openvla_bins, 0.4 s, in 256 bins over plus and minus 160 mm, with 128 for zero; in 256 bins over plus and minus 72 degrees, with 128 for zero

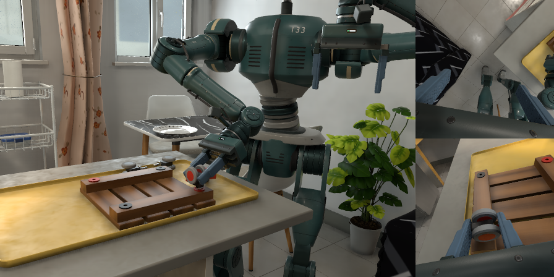R -27 85 819, -65 61 -45, -66 -16 74, 41. L 287 -110 743, -3 97 22, -91 -12 40, 110. Base. Camera 332, 3 -97 -22

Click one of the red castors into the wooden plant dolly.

128 124 127 129 128 127 66 128 128 128 128 128 128 255 128 128 128
